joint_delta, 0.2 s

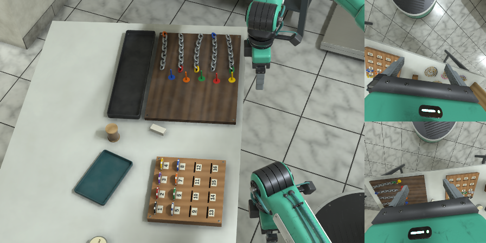R joints 108 56 -91 124 -74 96 -105, 450 -235 276, 0 0 -100, 10 99 0, 93. L joints 91 51 -82 119 95 -98 68, 494 216 220, 0 0 -100, 0 100 0, 110. Torso joints 608. Camera 665 837 1476, 1 -61 -79, -100 6 -6

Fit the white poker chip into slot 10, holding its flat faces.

R488437490449486483608491
